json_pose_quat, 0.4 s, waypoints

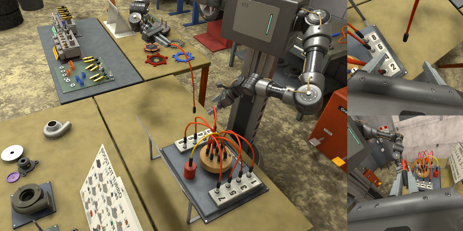R 459 -280 1280, -5 96 -26, 100 5 0, 15. L 411 -6 999, 27 -56 -78, -92 -39 -4, 100. Base. Camera 1336 498 1876, -57 -47 -68, -65 76 2
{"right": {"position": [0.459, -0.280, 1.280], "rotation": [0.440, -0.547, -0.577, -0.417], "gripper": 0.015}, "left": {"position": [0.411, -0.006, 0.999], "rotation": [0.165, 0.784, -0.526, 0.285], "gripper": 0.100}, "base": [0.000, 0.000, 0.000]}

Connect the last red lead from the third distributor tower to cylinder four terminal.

{"right": {"rotation": [0.441, -0.546, -0.577, -0.418], "gripper": 0.000}, "left": {"position": [0.417, -0.016, 0.990], "rotation": [0.166, 0.785, -0.522, 0.289], "gripper": 0.060}}
